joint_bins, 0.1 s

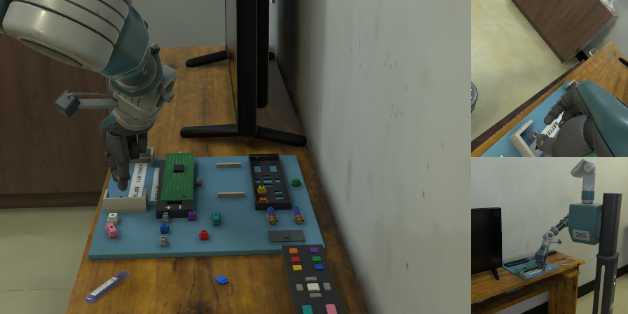R joints 80 48 -116 113 101 -30 -49, 372 -36 55, -1 5 -100, -12 99 5, 6, tips 15 32 124, 15 62 126, 7 43 74, -10 41 66, -22 39 59. Torso joints 626. Base. Camera 253 -1047 516, 27 88 -39, 95 -30 -1

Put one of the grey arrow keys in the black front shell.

126 127 128 126 128 129 127 17 128 127 128 128 129 128 128 128 128 128 128 128 128 128 128 128 128 128 128
